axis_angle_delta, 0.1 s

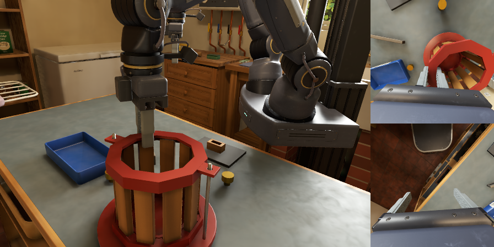R 444 -37 1022, 0 0 -100, 0 100 0, 110. L 474 524 965, 0 1 -100, -43 90 1, 20. Base. Camera 402 954 1180, 0 -92 -40, -100 -1 3

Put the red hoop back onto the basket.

right position: 0.0 0.0 0.0; rotation: 0.68 -0.73 0.04 0.1
left position: 0.0 0.0 -0.2; rotation: 0.95 0.31 0.09 0.7; gripper: 1.0
base: 0.0 0.0 0.0
